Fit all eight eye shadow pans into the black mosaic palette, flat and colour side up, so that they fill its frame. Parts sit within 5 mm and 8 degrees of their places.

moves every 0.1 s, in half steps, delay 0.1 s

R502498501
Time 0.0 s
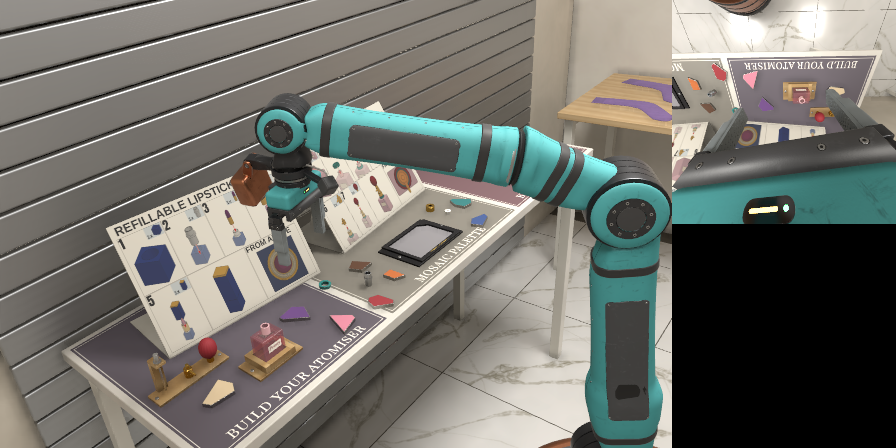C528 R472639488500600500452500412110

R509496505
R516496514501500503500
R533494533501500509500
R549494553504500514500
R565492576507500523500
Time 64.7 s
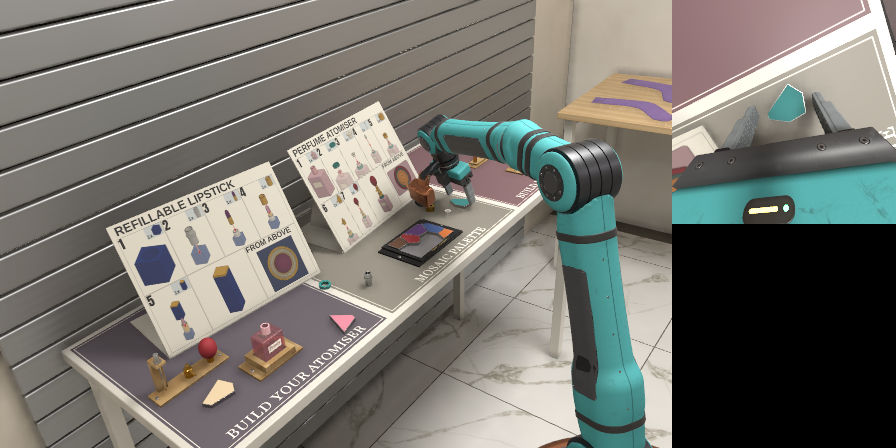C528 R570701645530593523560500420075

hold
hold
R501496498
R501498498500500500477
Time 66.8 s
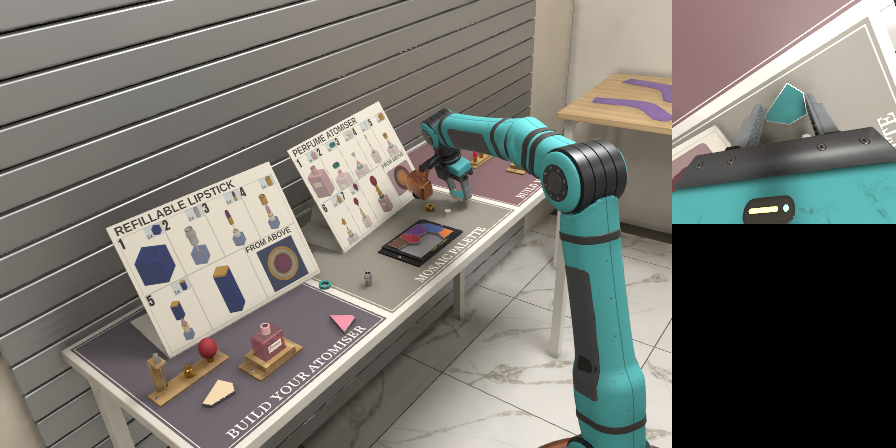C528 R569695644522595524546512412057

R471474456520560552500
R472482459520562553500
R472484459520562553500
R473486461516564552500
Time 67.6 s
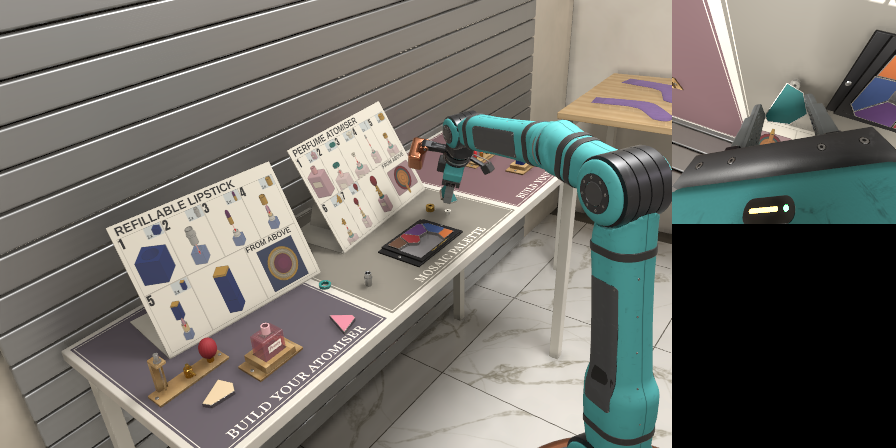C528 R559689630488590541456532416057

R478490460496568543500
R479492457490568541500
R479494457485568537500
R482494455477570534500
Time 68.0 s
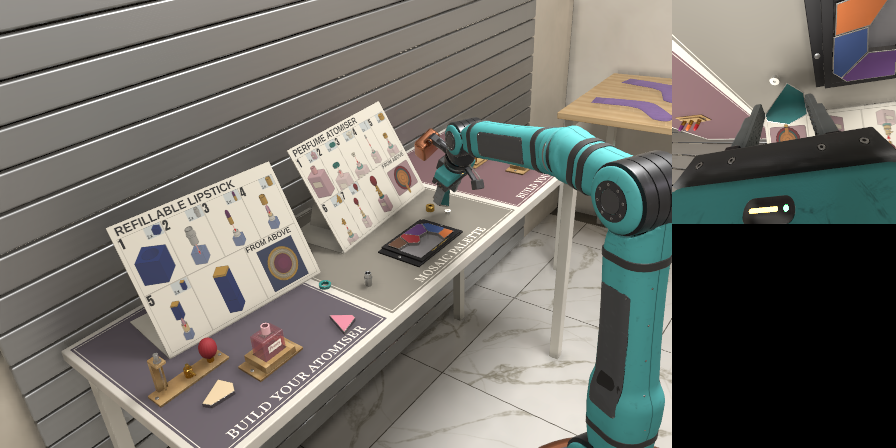C528 R555688623483588545419514443057

R482496455472568533500
R482496454465568528500
R481496451459566526500
R482498449454566522500
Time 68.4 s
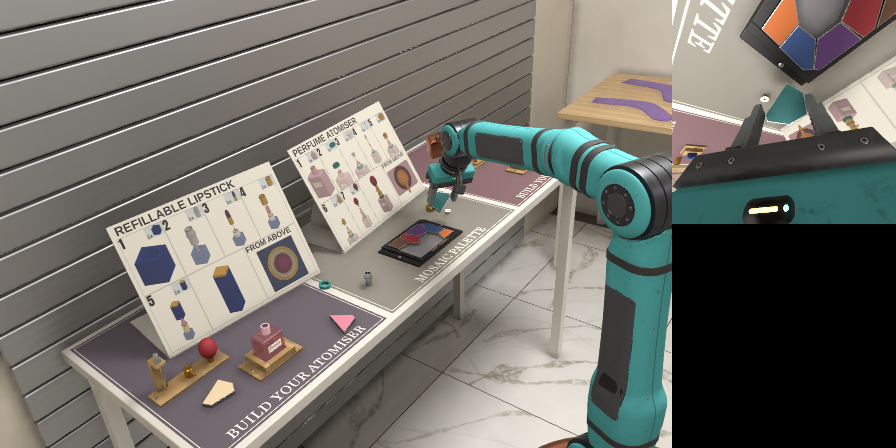C528 R552687616483592536402489481057

R480498448450564521500
R480498448445562517500
R479500446442560514500
R479502444441558511500
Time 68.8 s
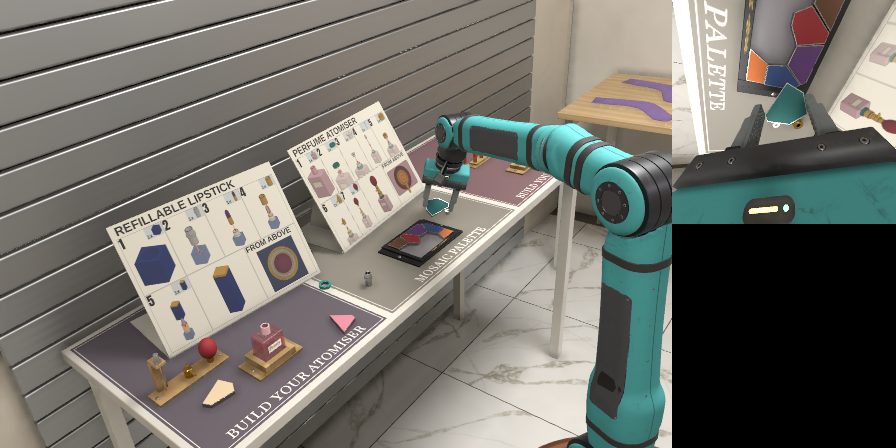C528 R548687607481597514406478526057

R477506443440556509500
R479512446442552507500
R480520453447546505500
R487530466457536502500
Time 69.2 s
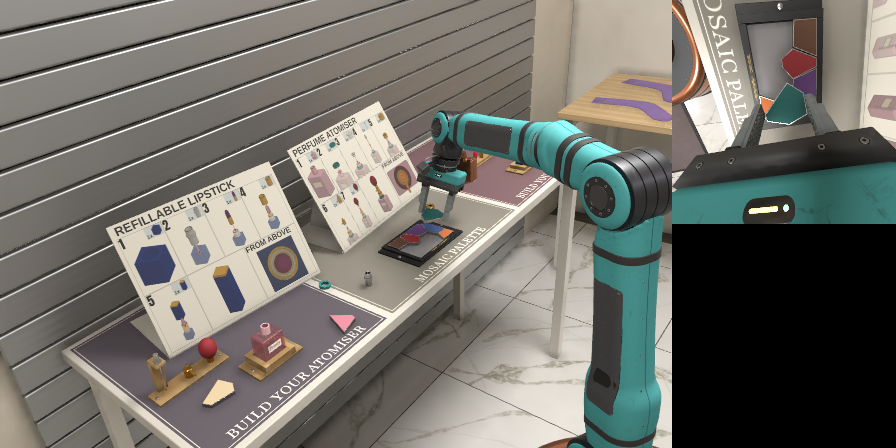C528 R544689597475596487423489563057

R493536478468528500500
R498536489483516500500
R500530494
R501518496
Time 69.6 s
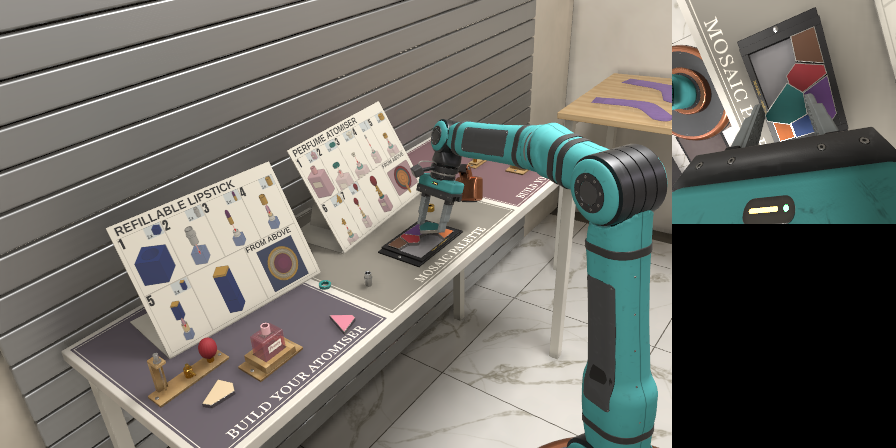C528 R542696594472593475434500575057

R501506498500500500500
hold
hold
hold
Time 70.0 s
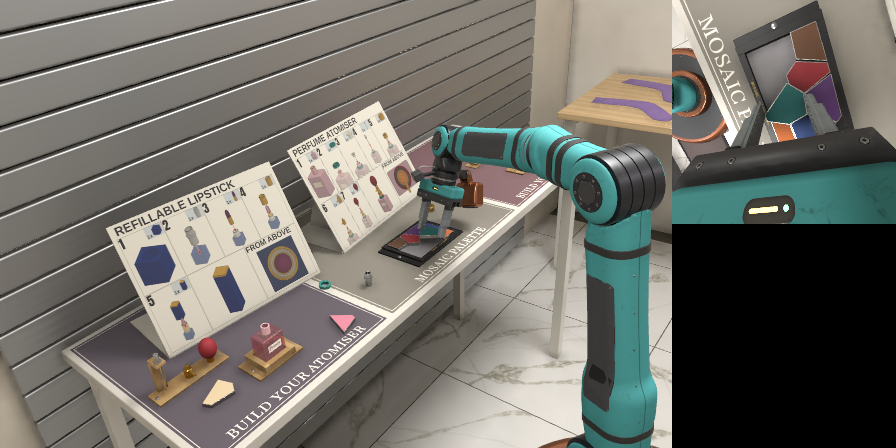C528 R542698594472592474434501575057

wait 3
R503500499500502500500
R504504499
R504504499
R503504499
R503504499
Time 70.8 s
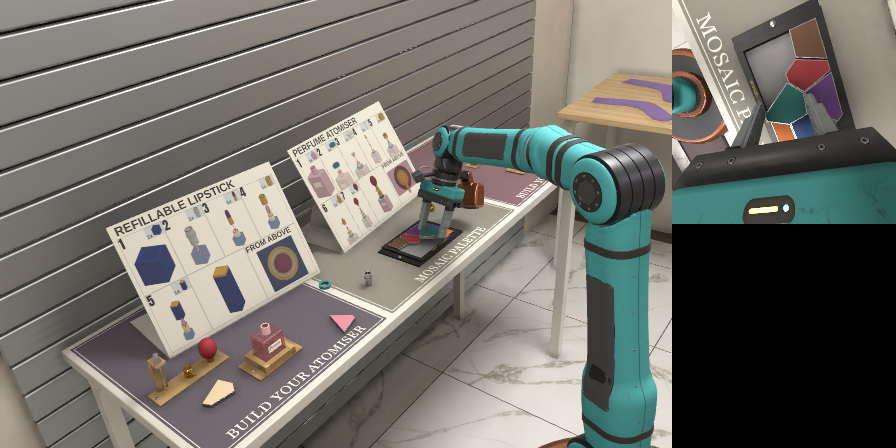C528 R543699594472592474435501576057

R501504498
R501504498
hold
R503500499
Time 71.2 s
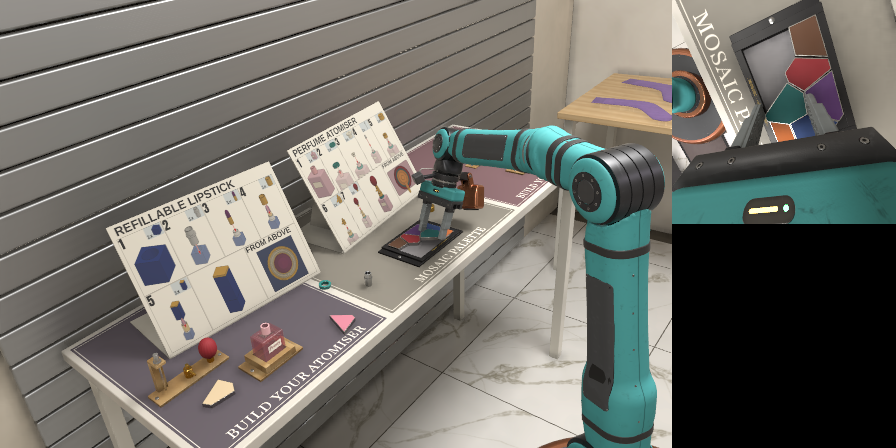C528 R542700594472592474435501576057

hold
R502498501
hold
hold
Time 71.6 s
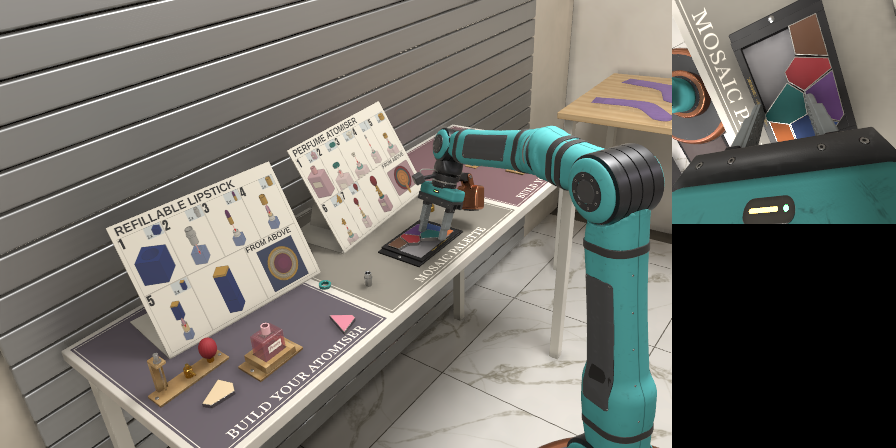C528 R543700595471592474435501576057

R503496499502500501510
R503496499502500501507
hold
hold
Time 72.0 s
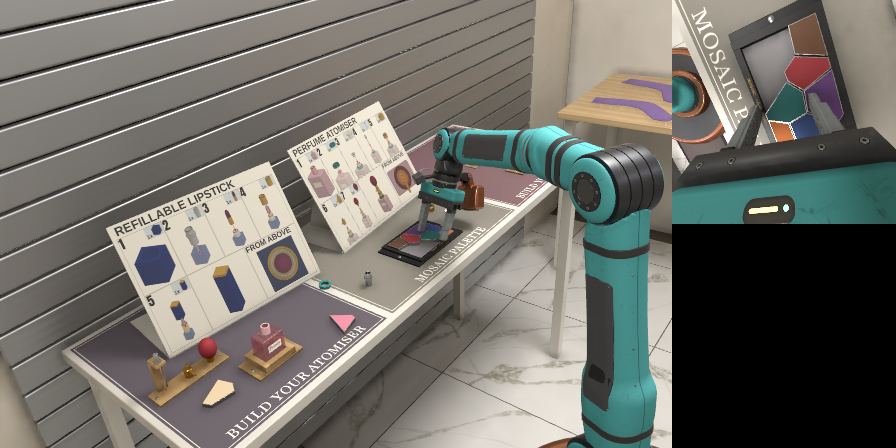C528 R543700595471592475434500576064

hold
hold
R499484497
R499470496502500501500
R492452487511496500500
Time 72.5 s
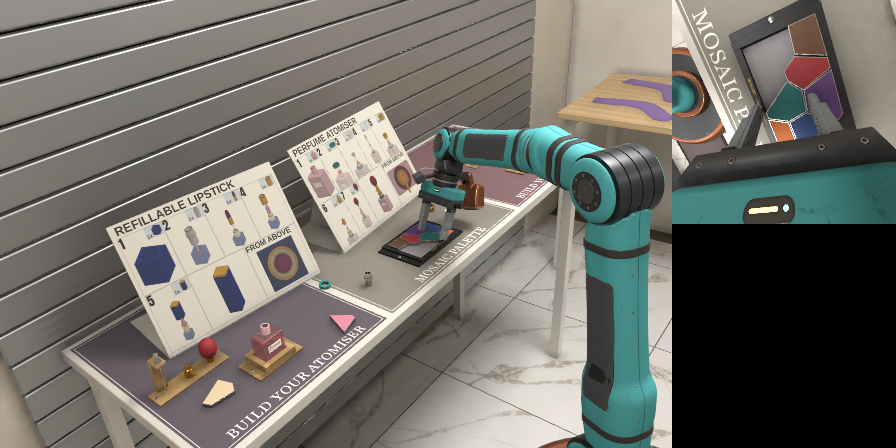C528 R543698595471592475435500576064

R482444473523492502512
R467450450538486501500
R453462433550482503500
R446474424559478501500
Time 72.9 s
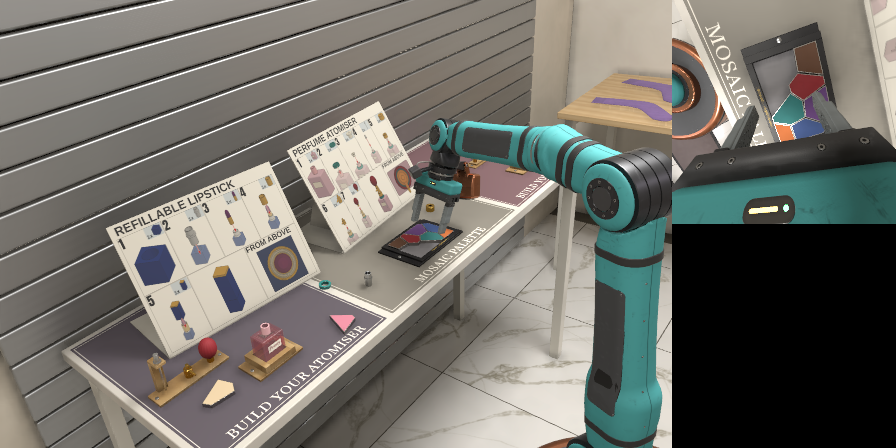C528 R538690588472596491429486569076

R443480421561474500500
R442486418561470500500
R439488415559466500500
R434488409551460501500
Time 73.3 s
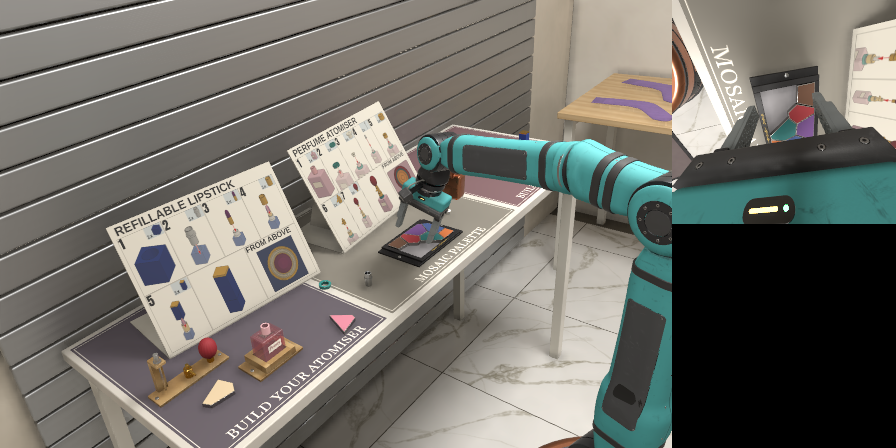C528 R527687574472593522419465546076

R432490402540456499500
R432492398529452497500
R431494393519450494500
R432496392512448489500
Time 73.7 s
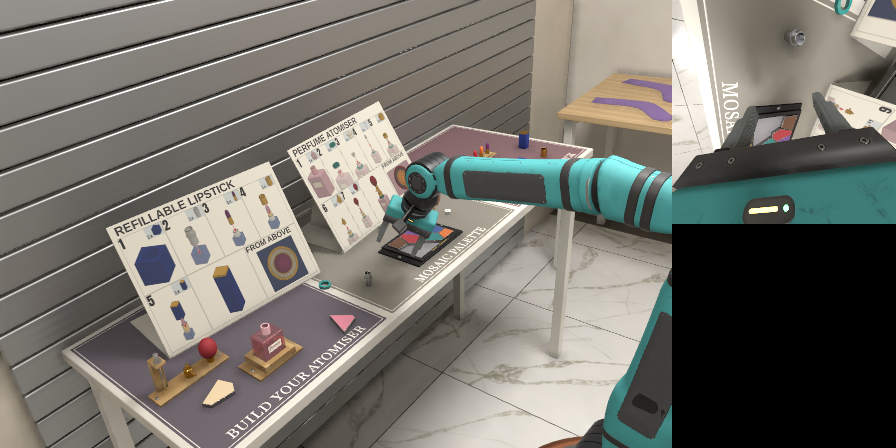C528 R515686557466589532409460514076

R431498389509448486500
R431500389510448482500
R431502389514452479500
R431504389519456475500
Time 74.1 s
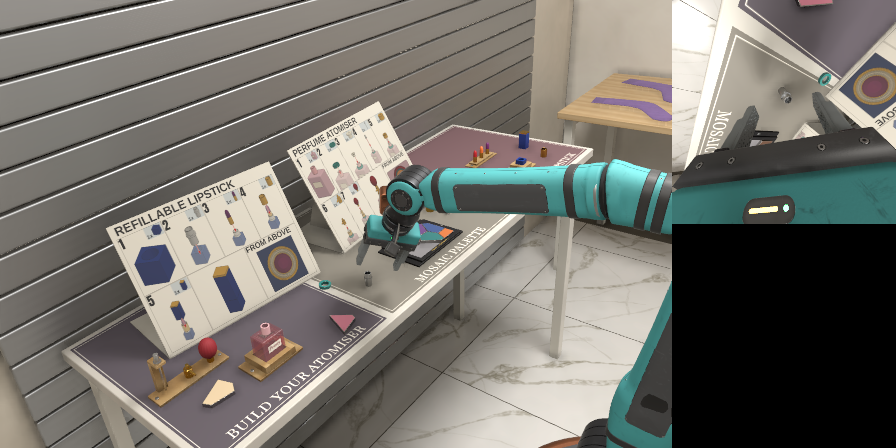C528 R502686537466590528406471482076

R432508392525462471500
R435514401529468472500
R441520414528476476500
R453534439523482483500
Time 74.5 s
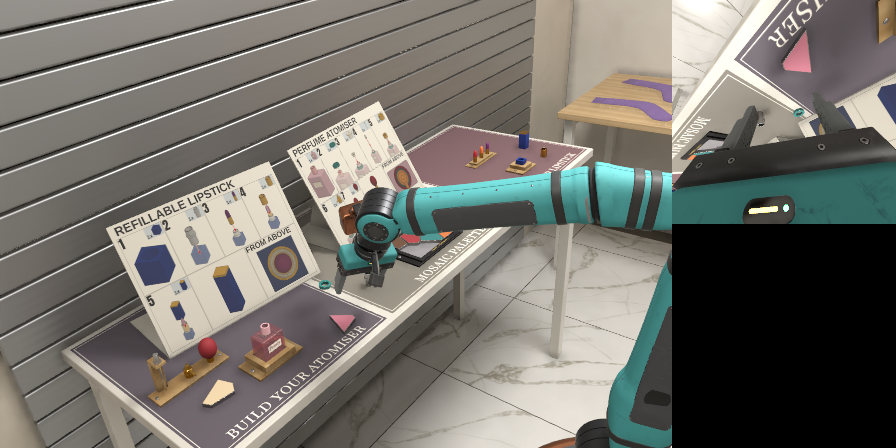C528 R491688520475589537409492460076

R468546465515488488500
R483548488508494494500
R492538499
R497520501
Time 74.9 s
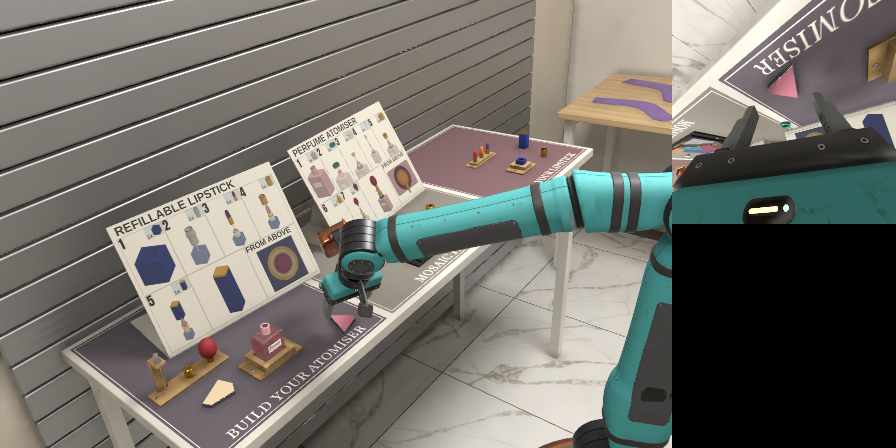C528 R486696516478588543411500455076

hold
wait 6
R502498501
R503498503
hold
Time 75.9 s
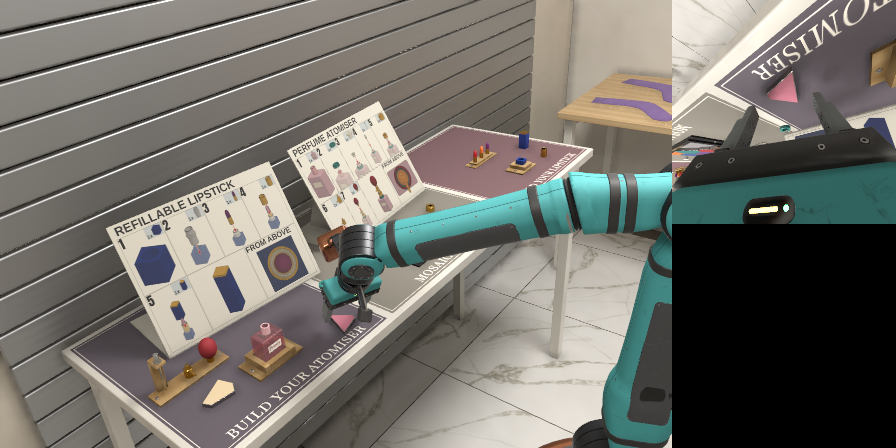C528 R486697516478588543411500455076

hold
hold
R499506508501498498485
R495516513
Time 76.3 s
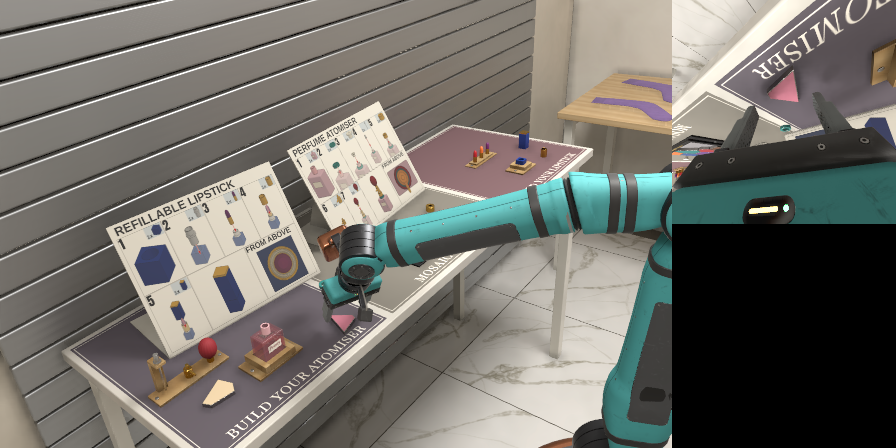C528 R486697517478588543411500454066

R495526513
R497528508
R501520503
hold
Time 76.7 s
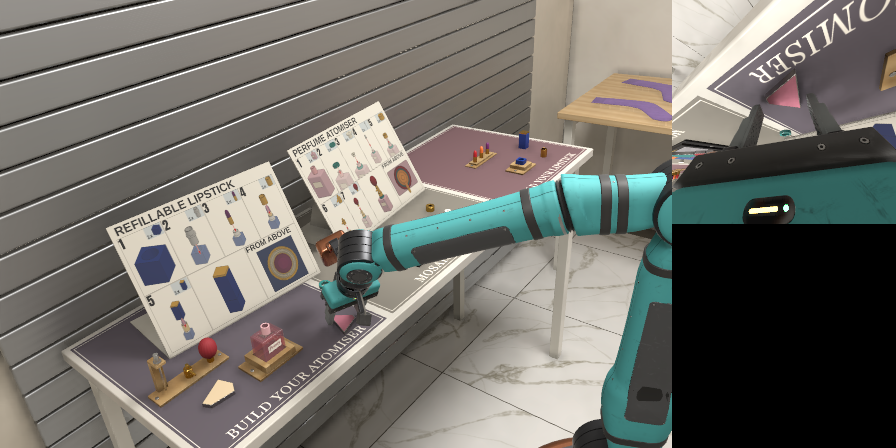C528 R485703519479588543411501454061

hold
hold
R503496499500500500477
hold
hold
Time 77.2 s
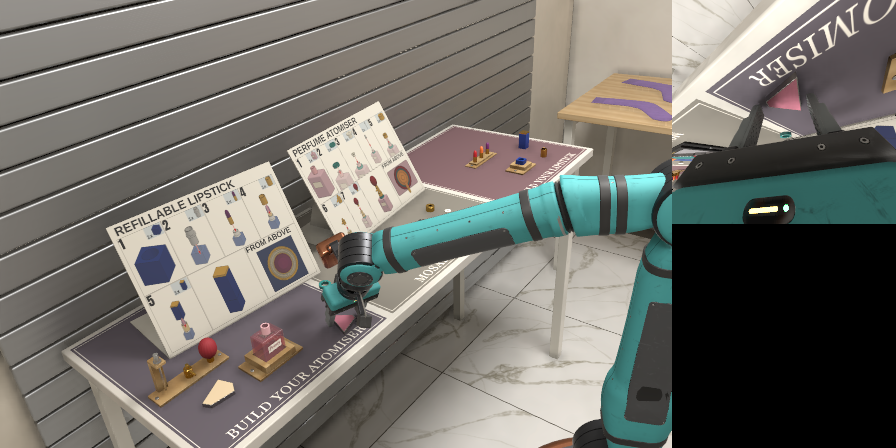C528 R485702519479588543411501454043

hold
hold
R502498501499500502494
hold
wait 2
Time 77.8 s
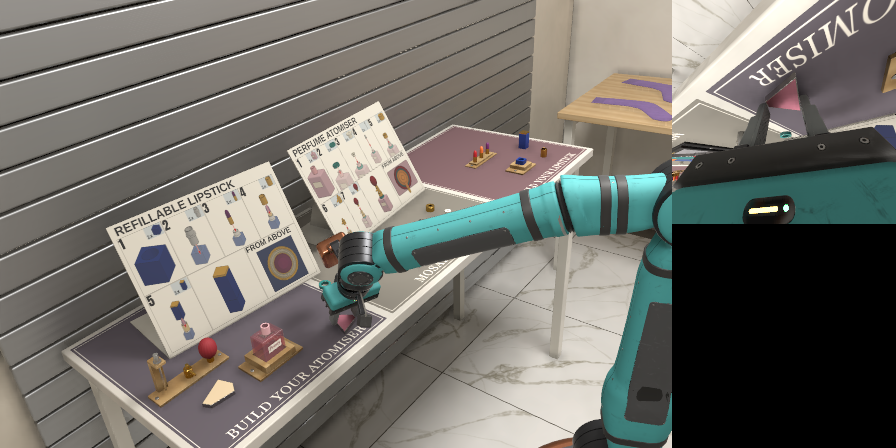C528 R485702519478588542411500454043

R503486499500498500492
R502470501498498499500
R509452510496490499500
R519442524492480497500
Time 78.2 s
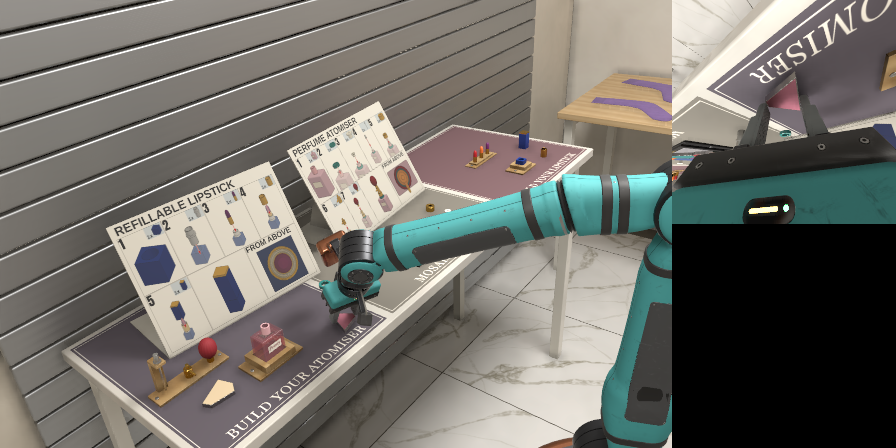C528 R485700519478588542412500453042

R535448546491466497500
R549456566490456499500
R556470577494448498500
R558478582501442498500
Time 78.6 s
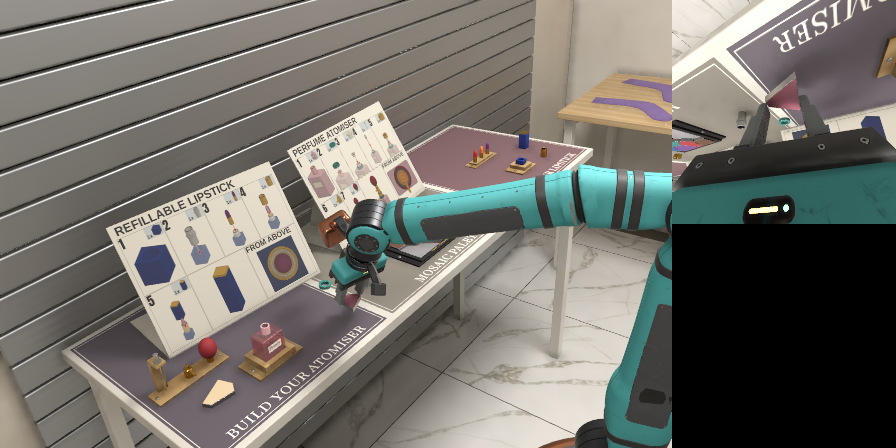C528 R491691527472591531424498435042

R558484582512440496500
R558486582522438493500
R559488580529440489500
R557488579535440485500
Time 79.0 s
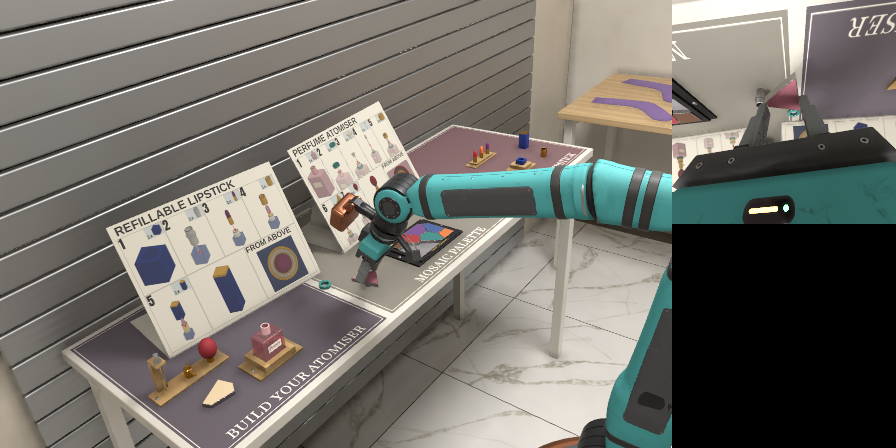C528 R501689542464590525453506412042

R557490579534440480500
R557490579534440476500
R558492577526440473500
R558494575518440472500
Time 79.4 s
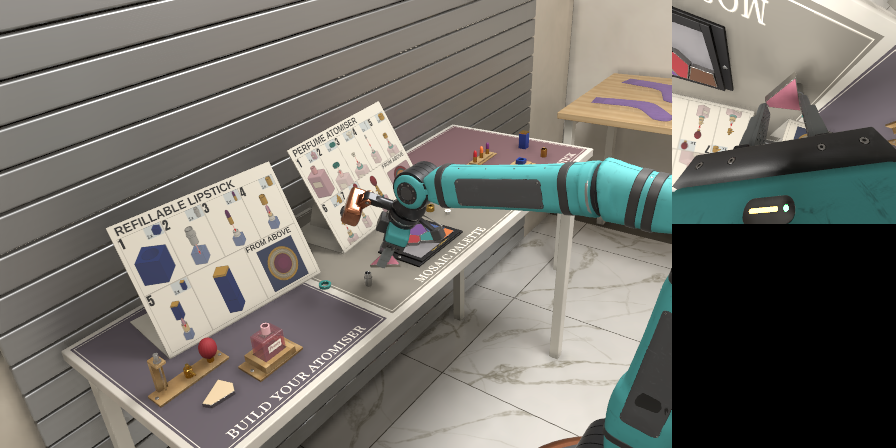C528 R511687556465589530490528405042

R558496571504438476500
R557498567491438478500
R555500561479440482500
R552500558470442488500
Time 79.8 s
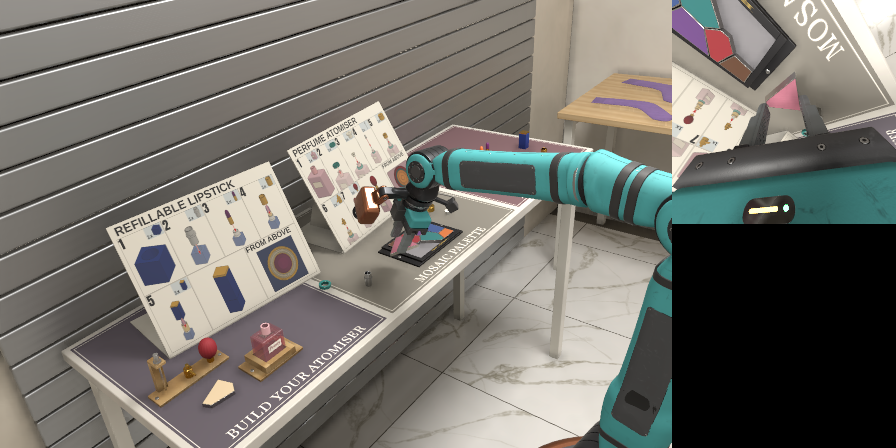C528 R521687568468593518530528409042

R550502556464444494500
R550502556460446501500
R549508553460452505500
R546514550463458508500
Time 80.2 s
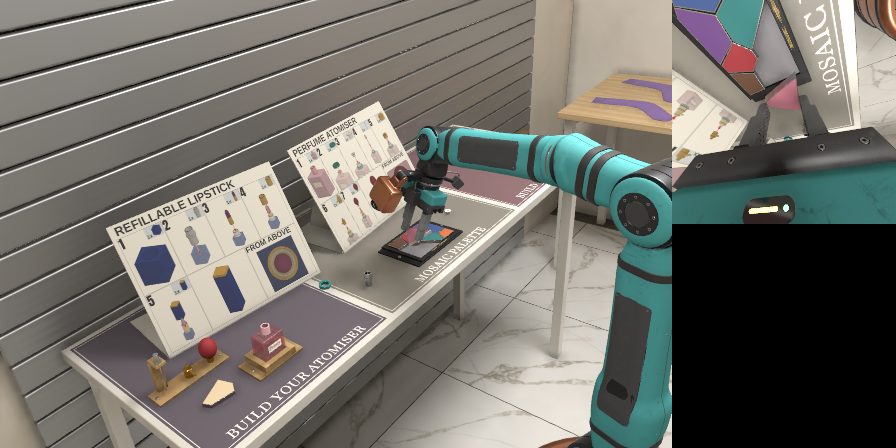C528 R530688579469594488560509421042

R536530538470468508500
R526542524477476507500
R512544508486486504500
R506534500
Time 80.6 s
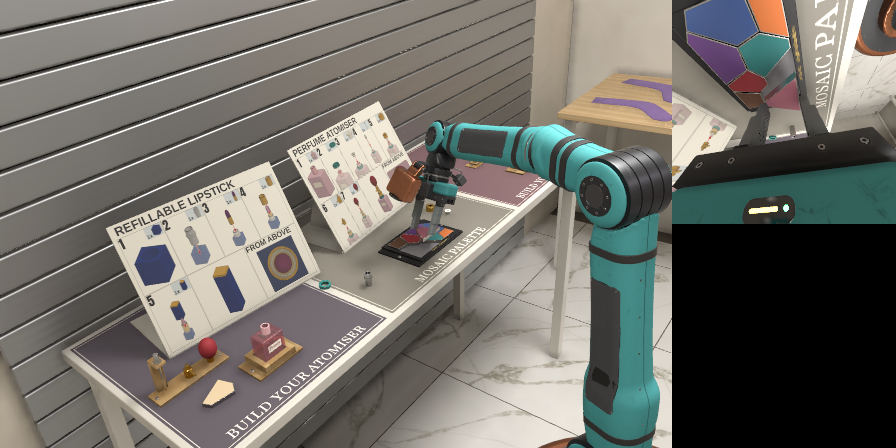C528 R536693586469588465574500433042

R501518498
R501506498
hold
hold
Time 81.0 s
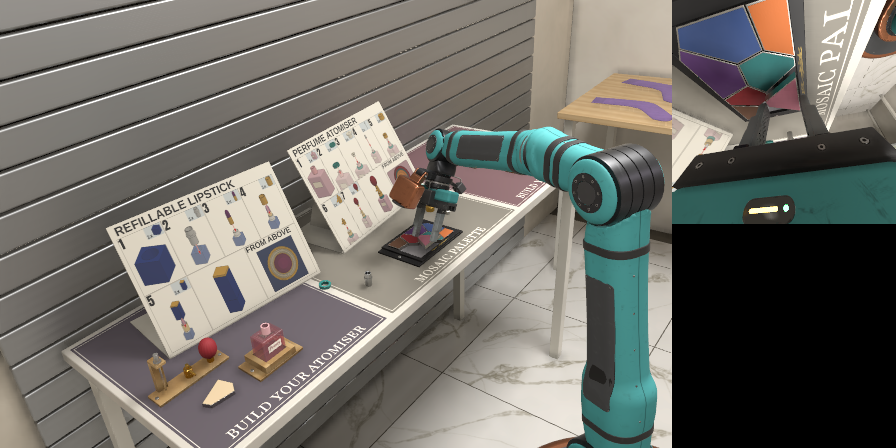C528 R537697586469588464575499434042

hold
hold
hold
R499498496
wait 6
R504500495501498503500
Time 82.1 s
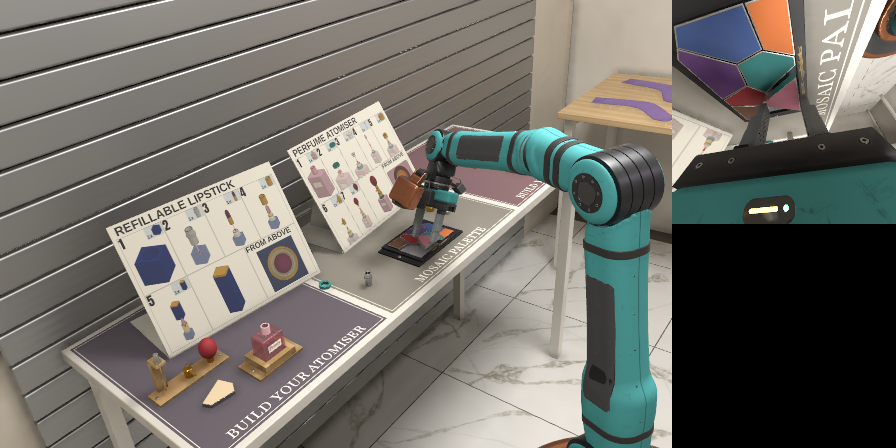C528 R537697586469588464575499434042

R504502495503498503500
R504502495
R501502496
R501504498
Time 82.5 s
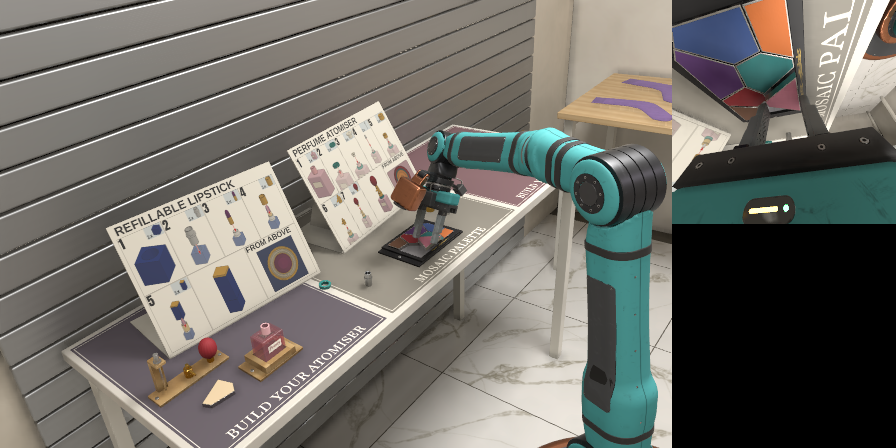C528 R537698585468588464576501435042

R501506498
R501506498
R503504499
R503502499
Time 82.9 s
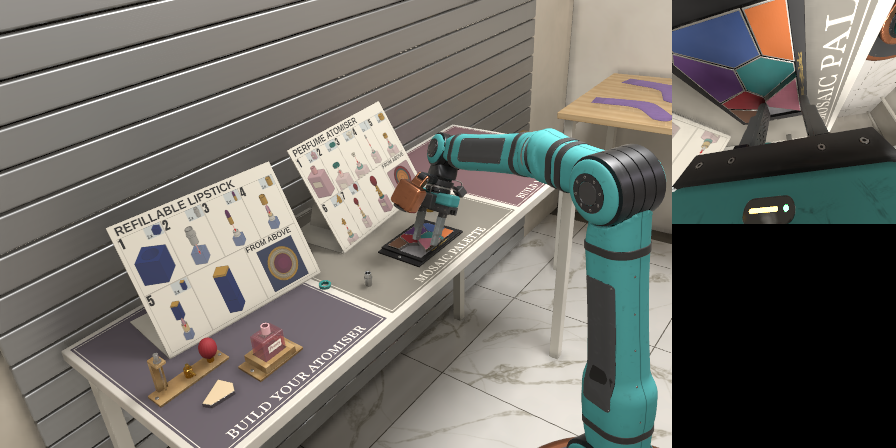C528 R537700585468588464576501435042

R504500499
hold
hold
hold
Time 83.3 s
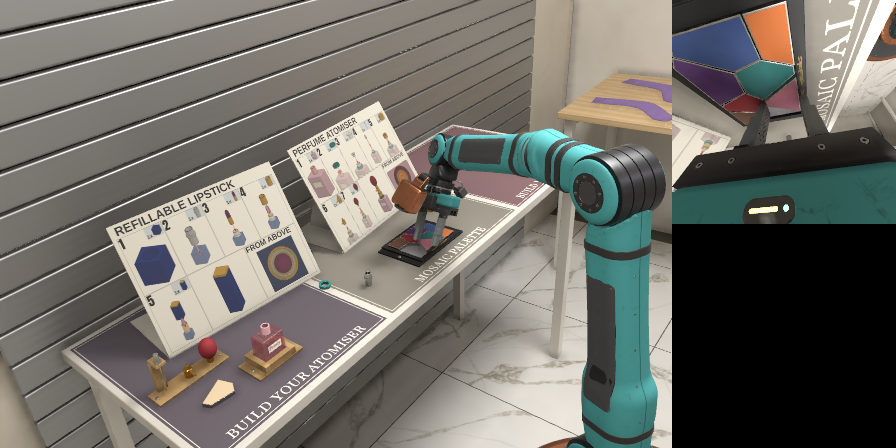C528 R537700585468588464576501435042

R501498496500500500510
R501496496500500500508
hold
R501496498
hold
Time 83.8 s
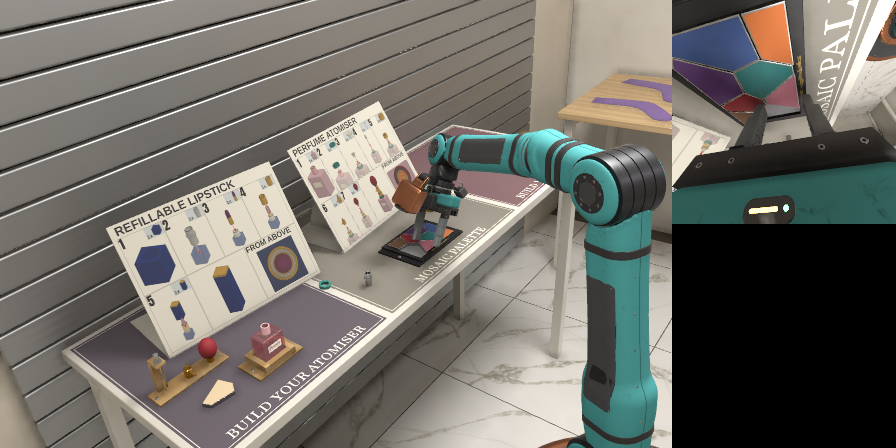C528 R538700585468588464576501435050

hold
R501486498
R499472497503500499500
R498444495504504499500
R491420490510508497516
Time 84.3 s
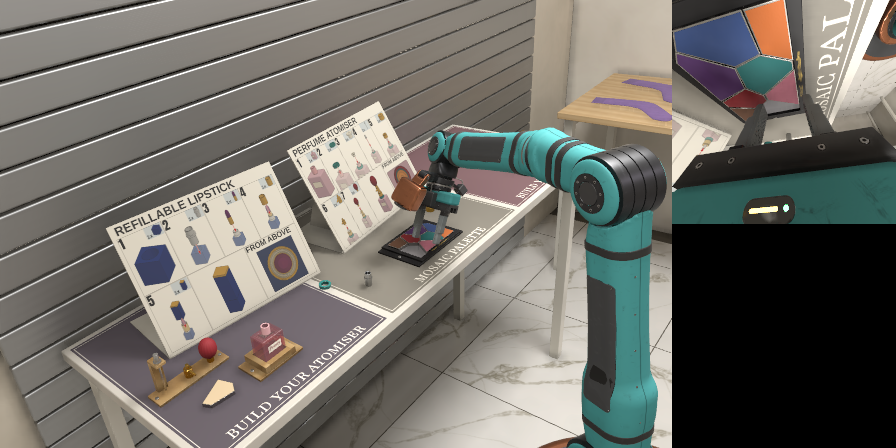C528 R537696585469588465576501435050

R476404472516514497500
R454400454521518495524
R436408435527522497500
R424418425529526497515
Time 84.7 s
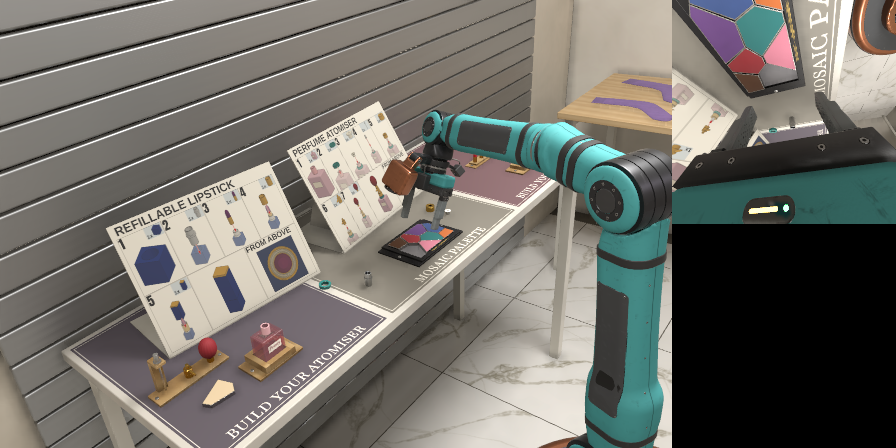C528 R530679579469593479569507428082

R419428421532528500500
R416434418530530504500
R414438417529532508500
R413440415526532509500
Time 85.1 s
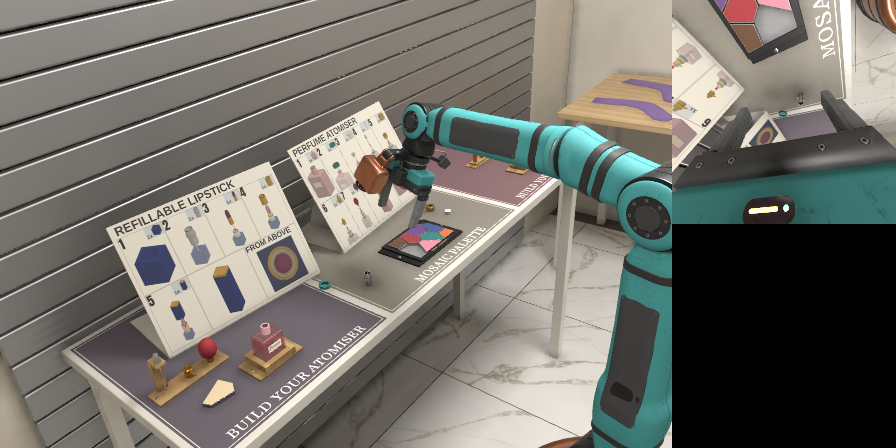C528 R516667565467594502554521419097

R412444412521532512500
R409446409516532514500
R406452404507534515500
R404458399502532518500
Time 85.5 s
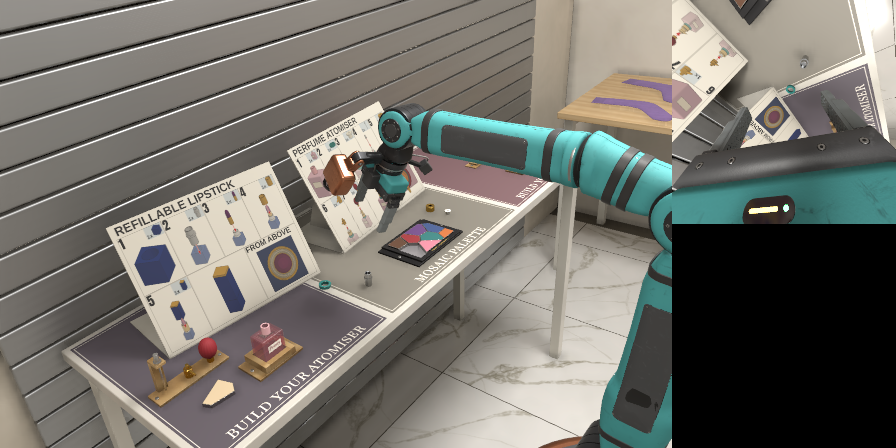C528 R499658550463591520535533413097

R401466396493532519500
R400474393487530519500
R398484390480530516500
R399494389476528515500
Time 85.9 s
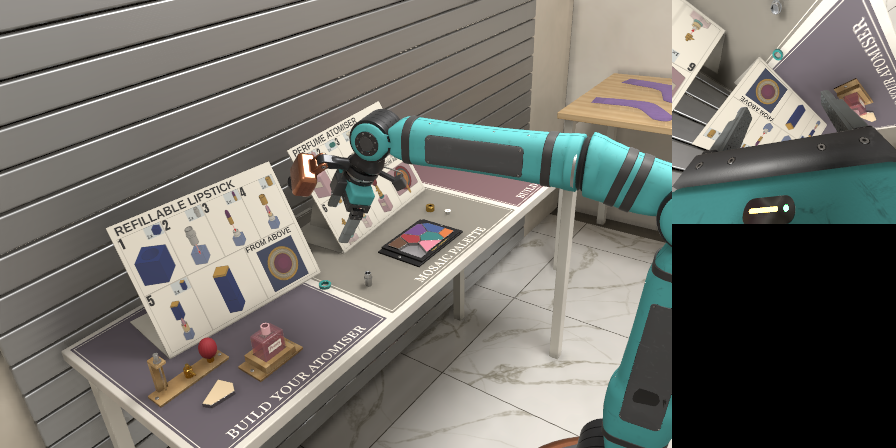C528 R479653529458588522511529405097

R399502389472528514500
R401510389470528513500
R401520389470528508500
R402528392472528507500
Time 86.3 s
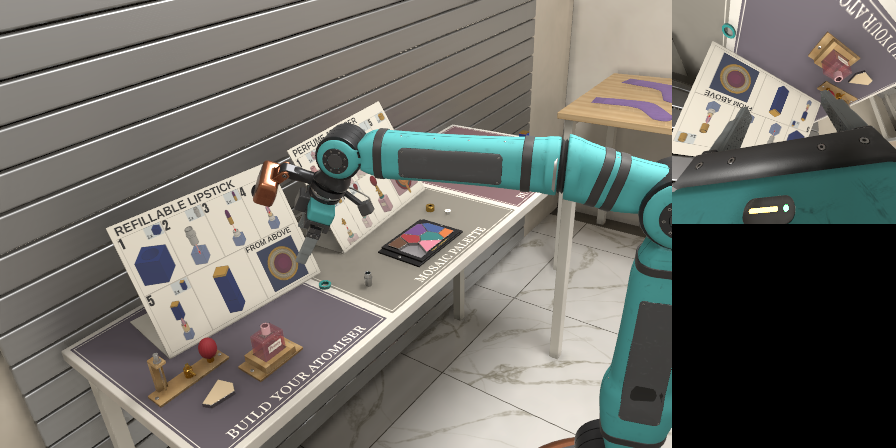C528 R464654512455588515495514401097

R402540392475528504500
R405546395479528505500
R407550398484528503500
R408554400489528502500
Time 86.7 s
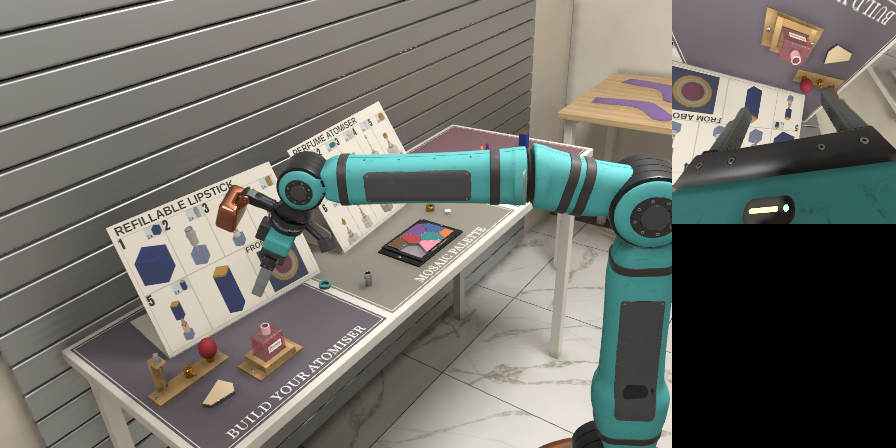C528 R446662494455588512477501403097

R409560403493526502500
R410562405497526503500
R415564409501524504500
R421570417503524503500
